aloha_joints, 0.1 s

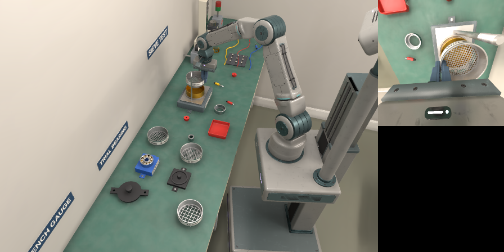R joints 57 30 15 96 -9 55 -113, 426 -381 952, 0 0 -100, 96 -28 0, 3. Torso joints 482. Base. Camera 430 909 1927, 4 -70 -71, -100 -5 -1
[0.993, 0.520, 0.255, 1.675, -0.155, 0.960, -1.969, 0.02, 0.482, 0.000, 0.000, 0.000]

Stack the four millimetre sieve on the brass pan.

[0.989, 0.551, 0.248, 1.701, -0.165, 0.900, -1.962, 0.00, 0.482, 0.000, 0.000, 0.000]
